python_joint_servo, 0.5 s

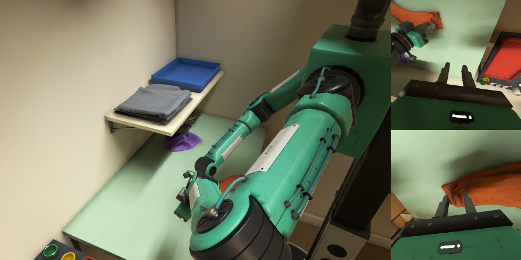R joints 41 -7 -94 60 55 -59 -118, 399 204 44, -11 24 -96, 16 -95 -26, 36. L joints 66 87 -115 130 -153 36 -104, 377 381 250, 42 -16 -90, 0 98 -17, 30. Torso joints 920. Base. Camera 63 836 953, 43 -71 -56, -85 -53 2
right.servo_j([0.715, -0.121, -1.633, 1.052, 0.963, -1.025, -2.056])
right.gripper.move(0.036)
left.servo_j([1.148, 1.514, -1.999, 2.266, -2.664, 0.632, -1.823])
left.gripper.move(0.030)
torso.move(0.920)
base.move(0.000, 0.000, 0.000)

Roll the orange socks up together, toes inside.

right.servo_j([0.717, -0.128, -1.633, 1.052, 0.961, -1.030, -2.050])
